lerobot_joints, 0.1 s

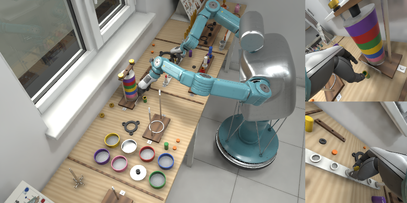R joints 133 30 -115 110 69 -83 111, 596 -160 49, 0 0 -100, 87 -50 0, 5, tips 15 32 125, 15 60 126, 7 44 74. L joints 131 16 -118 66 79 -75 104, 745 179 93, 13 -11 -99, -65 -76 0, 25, tips 15 -19 124, 15 -75 125, 6 -43 74. Torso joints 110. Base. Camera 467 1139 1177, 15 -63 -76, -98 -17 -5
{"right_j1.pos": 133.1, "right_j2.pos": 30.1, "right_j3.pos": -114.8, "right_j4.pos": 110.4, "right_j5.pos": 69.3, "right_j6.pos": -83.4, "right_j7.pos": 111.3, "right_grip.pos": 5, "right_thumb_x.pos": 14.9, "right_thumb_y.pos": 32.0, "right_thumb_z.pos": 124.7, "right_index_x.pos": 15.5, "right_index_y.pos": 60.1, "right_index_z.pos": 125.9, "right_middle_x.pos": 6.7, "right_middle_y.pos": 43.5, "right_middle_z.pos": 73.7, "left_j1.pos": 130.8, "left_j2.pos": 15.9, "left_j3.pos": -118.1, "left_j4.pos": 66.3, "left_j5.pos": 79.1, "left_j6.pos": -75.4, "left_j7.pos": 104.3, "left_grip.pos": 26, "left_thumb_x.pos": 15.3, "left_thumb_y.pos": -19.2, "left_thumb_z.pos": 124.3, "left_index_x.pos": 15.0, "left_index_y.pos": -74.7, "left_index_z.pos": 125.2, "left_middle_x.pos": 6.0, "left_middle_y.pos": -43.2, "left_middle_z.pos": 73.7, "t1.pos": 109.8, "forward.pos": 0.0, "left.pos": 0.0, "turn_left.pos": 0.0}

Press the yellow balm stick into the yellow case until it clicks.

{"right_j1.pos": 133.1, "right_j2.pos": 30.1, "right_j3.pos": -114.8, "right_j4.pos": 110.4, "right_j5.pos": 69.4, "right_j6.pos": -83.4, "right_j7.pos": 111.2, "right_grip.pos": 0, "right_thumb_x.pos": 15.9, "right_thumb_y.pos": 36.0, "right_thumb_z.pos": 122.7, "right_index_x.pos": 16.5, "right_index_y.pos": 55.1, "right_index_z.pos": 123.9, "right_middle_x.pos": 6.6, "right_middle_y.pos": 43.6, "right_middle_z.pos": 73.9, "left_j1.pos": 130.8, "left_j2.pos": 15.9, "left_j3.pos": -118.1, "left_j4.pos": 66.3, "left_j5.pos": 79.1, "left_j6.pos": -75.4, "left_j7.pos": 104.3, "left_grip.pos": 25, "left_thumb_x.pos": 15.4, "left_thumb_y.pos": -18.8, "left_thumb_z.pos": 123.6, "left_index_x.pos": 14.8, "left_index_y.pos": -74.6, "left_index_z.pos": 125.2, "left_middle_x.pos": 5.9, "left_middle_y.pos": -43.5, "left_middle_z.pos": 73.7, "t1.pos": 109.8, "forward.pos": -0.1, "left.pos": -0.2, "turn_left.pos": 0.0}
